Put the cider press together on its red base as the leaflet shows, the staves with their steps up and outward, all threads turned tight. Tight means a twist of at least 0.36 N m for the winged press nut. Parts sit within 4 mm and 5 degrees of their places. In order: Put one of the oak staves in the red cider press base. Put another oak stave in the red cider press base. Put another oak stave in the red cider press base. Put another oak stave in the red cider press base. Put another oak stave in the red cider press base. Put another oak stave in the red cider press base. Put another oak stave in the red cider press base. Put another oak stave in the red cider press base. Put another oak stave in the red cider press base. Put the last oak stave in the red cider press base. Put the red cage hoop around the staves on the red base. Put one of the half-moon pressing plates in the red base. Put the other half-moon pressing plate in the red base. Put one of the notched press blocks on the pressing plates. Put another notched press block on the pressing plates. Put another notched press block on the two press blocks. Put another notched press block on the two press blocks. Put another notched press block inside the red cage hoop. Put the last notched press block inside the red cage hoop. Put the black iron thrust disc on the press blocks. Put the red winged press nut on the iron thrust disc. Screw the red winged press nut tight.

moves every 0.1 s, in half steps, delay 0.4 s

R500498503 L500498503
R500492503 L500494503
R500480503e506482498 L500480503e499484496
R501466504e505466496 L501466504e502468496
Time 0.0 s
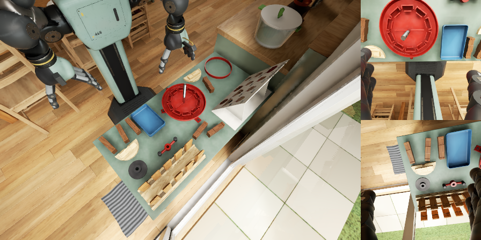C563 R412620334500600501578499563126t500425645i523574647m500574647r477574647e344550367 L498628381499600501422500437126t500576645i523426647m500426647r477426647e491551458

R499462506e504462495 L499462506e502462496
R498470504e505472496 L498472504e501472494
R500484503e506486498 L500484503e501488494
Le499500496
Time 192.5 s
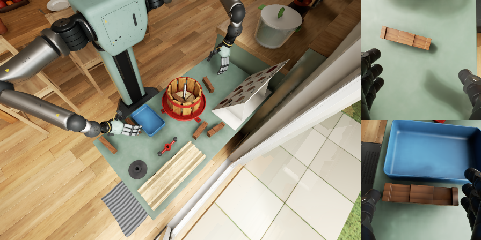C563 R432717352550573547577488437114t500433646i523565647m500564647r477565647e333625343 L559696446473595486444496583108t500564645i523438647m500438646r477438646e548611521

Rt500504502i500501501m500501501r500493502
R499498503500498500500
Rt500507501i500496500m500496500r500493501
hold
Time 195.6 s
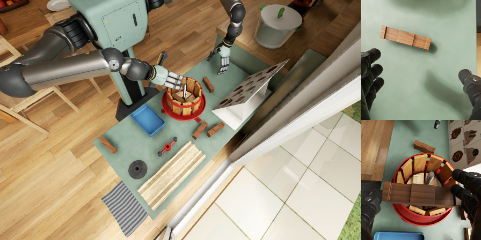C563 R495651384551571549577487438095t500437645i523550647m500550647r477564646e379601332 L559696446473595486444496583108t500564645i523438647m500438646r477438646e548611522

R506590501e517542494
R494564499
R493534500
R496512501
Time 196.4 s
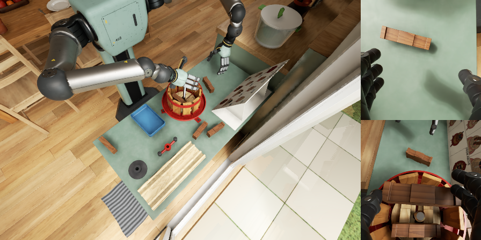C563 R513669394552569549577487437095t500437645i523550647m500550647r477564646e403607334 L559696446473595486444496583108t500564645i523438647m500438646r477438646e548611522

R496498498
R495498496
hold
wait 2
R496518505500496500500
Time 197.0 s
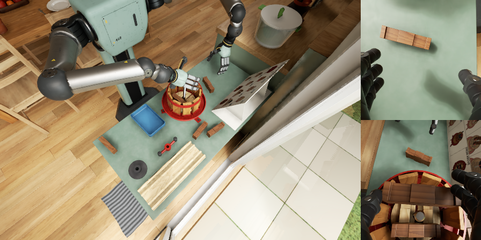C563 R513669394552570549577487437095t500437645i523550647m500550647r477564646e403607334 L559696446473595486444496583108t500564645i523438647m500438646r477438646e548611522

R496538505500492500500r500484502
R498544504
R497540502502496499500
R496532501
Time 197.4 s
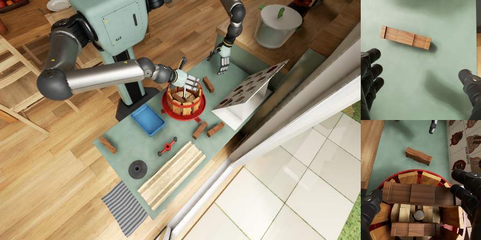C563 R513669394552570549577487437095t500437645i523550647m500550647r477564646e403607334 L559696446473595486444496583108t500564645i523438647m500438646r477438646e548611522

R497524499500500500500e508508502
R497526499
R497532499
R496538501
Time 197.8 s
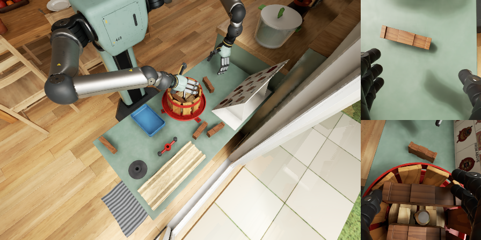C563 R513679395550569552579488440095t500437645i523550647m500550647r477564646e405612333 L559696446473595486444496583108t500564645i523438647m500438646r477438646e548611522

R498540501
R498536501
R498530501
R498518501
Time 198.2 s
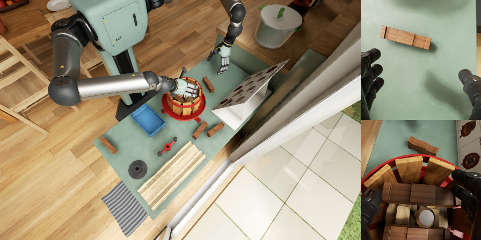C563 R513685394550569552579488440095t500437645i523550647m500550647r477564646e406615333 L559696446473595486444496583108t500564645i523438647m500438646r477438646e548611522

hold
hold
hold
hold
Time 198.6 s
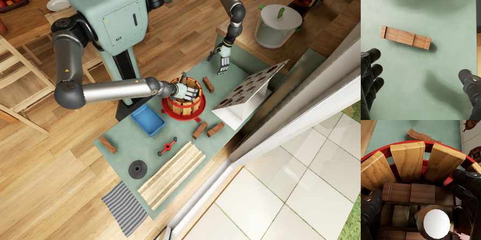C563 R513694395550569552579488440095t500437645i523550647m500550647r477564646e407621334 L559696446473595486444496583108t500564645i523438647m500438646r477438646e548611522

hold
R497502499
R497506499500502500500
R497508499
R497508499e504498499
R497510499
R497508499
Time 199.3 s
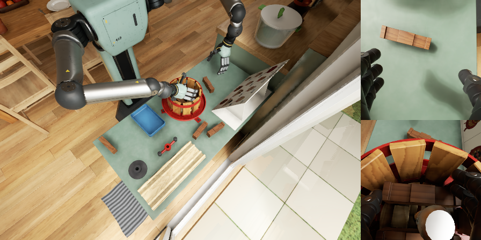C563 R513694395550569552579488440095t500437645i523550647m500550647r477564646e407621334 L559696446473595486444496583108t500564645i523438647m500438646r477438646e548611522

R498504501
hold
hold
R497498499t500505501r500491502
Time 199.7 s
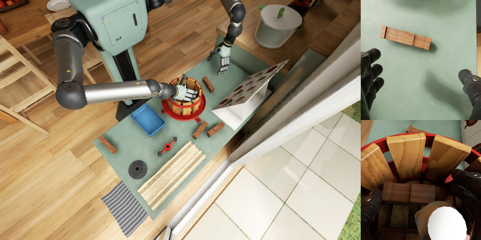C563 R513696395550569552579488440095t500437645i523550647m500550647r477564646e408621334 L559696446473595486444496583108t500564645i523438647m500438646r477438646e548611522

Rt500499500r500500501
R496498501i500501500m500501500r500501500
hold
Rt500499500i500502500m500502500r500501500
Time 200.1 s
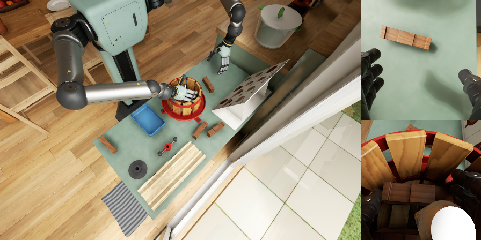C563 R513697395550569551579488440095t500437645i523550647m500550647r477564646e408622334 L559696446473595486444496583108t500564645i523438647m500438646r477438646e548611522

R496496498t500499500i500502500m500503500
R491490494t500495500i500506500m500506500r500504500
R488478489t500498500i500509500m500509500r500502501
R488458489t500501500i500509500m500509500r500499501
R491440494t500503500i500506499m500506499r500496501
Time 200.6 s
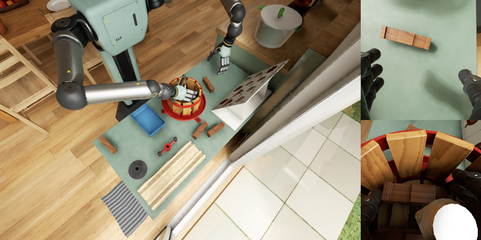C563 R513697395550569551579488440097t500435645i523551647m500550647r477566645e408622334 L559696446473595486444496583108t500564645i523438647m500438646r477438646e548611522

R493428497t500503500r500496500
R494424499r500496500e492458503
R497422499m500501500r500497500e492456503
R497422499r500498500e493460504
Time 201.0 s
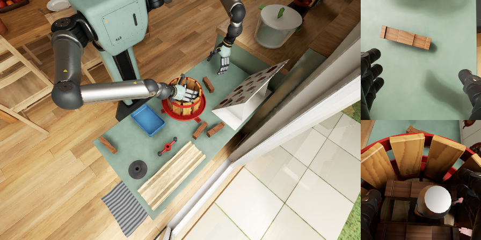C563 R511692393551569551579488439108t500433645i523559647m500559647r477569646e405619333 L559696446473595486444496583108t500564645i523438647m500438646r477438646e548611522

R496438501e496470505
R497452499e498478504
R497474499
hold
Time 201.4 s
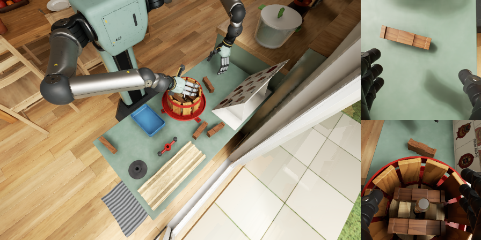C563 R511676392551569551579487439108t500436645i523562646m500561647r477563646e402611333 L559696446473595486444496583108t500564645i523438647m500438646r477438646e548611522

hold
hold
hold
R497500502
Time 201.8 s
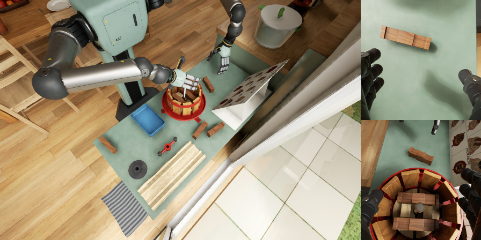C563 R511666392550569551579488439108t500436645i523562646m500562647r477562646e401605334 L559696446473595486444496583108t500564645i523438647m500438646r477438646e548612522

hold
hold
R498498501
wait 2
R478504488 L495516489t500504500i500496500m500496500r500496500
R458510472 L491538475t500507500i500493500m500492500r500493500
R432518451 L486560459t500509500i500492500m500493501r500490500
R413524440502498499500e413512487 L485572450502500499500t500506501i500492500m500494501r500492500e512518442
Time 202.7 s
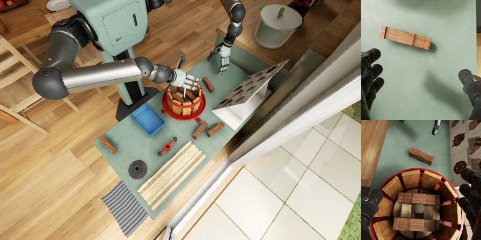C563 R511666392550569551579488440108t500436645i523562646m500562647r477562646e401606334 L559696446473595486444496583108t500564645i523438647m500438646r477438646e548612522

R405526435 L487564458t500505500m500495500
R404524436500498500500 L491542472
R402526437 L495520489
R404526436498496501500e410512508
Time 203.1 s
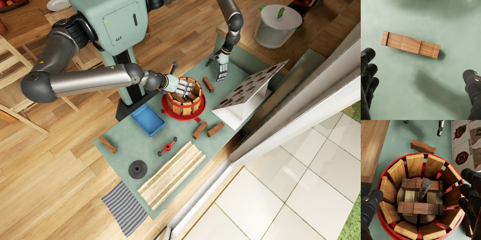C563 R500669385550569551579488440108t500436645i523562646m500562647r477562646e391608331 L557707439473595487444496583124t500572645i523429647m500430647r477429646e549614516

R405526435e418510513 L498498501
R404528433e424514518
R403528434501498502500e430516521
R403528434e436514523
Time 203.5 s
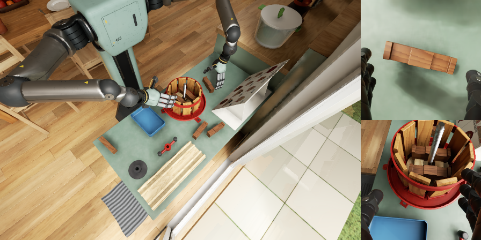C563 R479675370550569552579487440108t500436645i523562646m500562647r477562646e369612331 L556715434473595487444495583126t500575645i523426647m500426647r477426646e551617508

R404526433500498500500
R405526435
R403528434498498501500
R403526434499496503500
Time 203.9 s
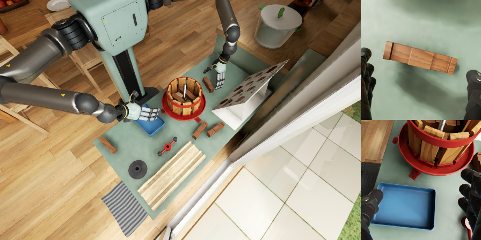C563 R458681355549569553580487442108t500436645i523562646m500562647r477562646e350615335 L556715434473595487444496583126t500576645i523426647m500426647r477426646e551617508

R405526435
R408526436
R409526437498498501500
R413524440e509492496
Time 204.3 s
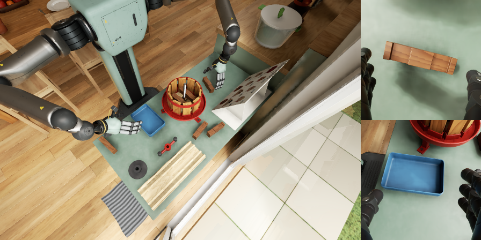C563 R437687340549568554581487443108t500436645i523562646m500562647r477562646e337619341 L556715434473595487444496583126t500576645i523426647m500426647r477426646e551617508

R431520452
R453512468
R480506487499498503500
R495498496
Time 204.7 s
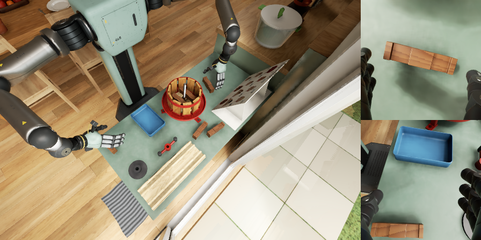C563 R417693326549568554581487443108t500436645i523562646m500562647r477562646e333621343 L556715434473595487444496583126t500576645i523426647m500426647r477426646e551617508

hold
hold
hold
hold
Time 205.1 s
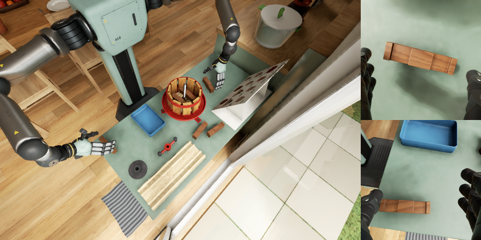C563 R408696320548569555582487444108t500436645i523562646m500562647r477562646e335619342 L556715434473595487444496583126t500576645i523426647m500426647r477426646e551617508

R502498503
hold
hold
hold
L501512502t500497500i500504500m500504500r500504500
